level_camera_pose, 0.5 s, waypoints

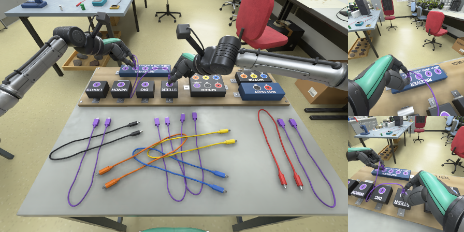R -10 325 433, -61 79 5, 8 0 100, 1, tips 15 36 124, 15 59 126, 7 45 63, -10 43 56, -22 41 51. L -162 335 547, 57 82 6, 5 4 -100, 1, tips 13 -37 123, 17 -60 125, 7 -45 62, -10 -43 56, -22 -41 51. Base. Head 0 40. Camera 398, 0 77 64, 100 0 0
R498581358439579505508500600001t500500500i500500500m500500500r500500500l500500500 L460584387557582506505504400001t500500500i500500500m500500500r500500500l500500500 B500500500 E500500

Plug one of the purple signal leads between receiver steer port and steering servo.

R498583358440580509517501599000t502519493i503480492m500500501l501499501 L460585387557582506505504400000t502495498i500506498m500500501l501500501 E501500
